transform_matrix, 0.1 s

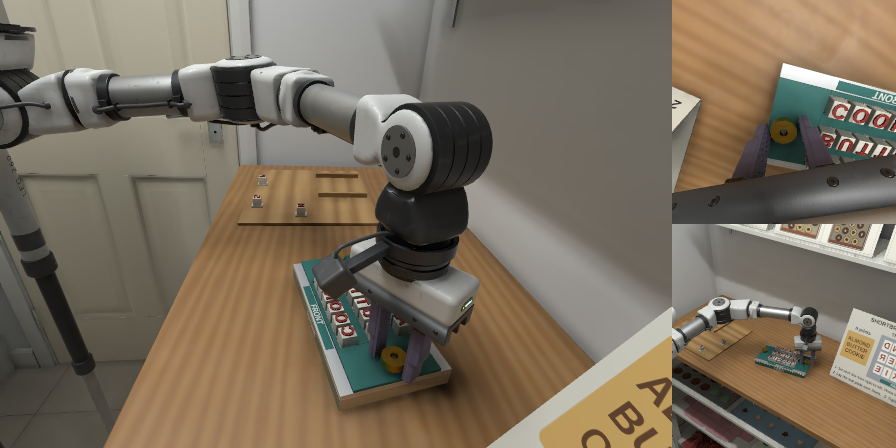R 714 -409 43, 0 1 -100, -49 87 0, 34. Base. Camera 571 -640 329, 26 85 -45, 96 -26 5
matrix: -0.870 -0.493 0.002 0.714 -0.493 0.870 0.006 -0.409 -0.005 0.004 -1.000 0.043; gripper: 0.034
base: 0.000 0.000 0.000

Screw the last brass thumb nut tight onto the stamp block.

matrix: -0.500 -0.866 0.005 0.714 -0.866 0.500 0.000 -0.409 -0.002 -0.005 -1.000 0.043
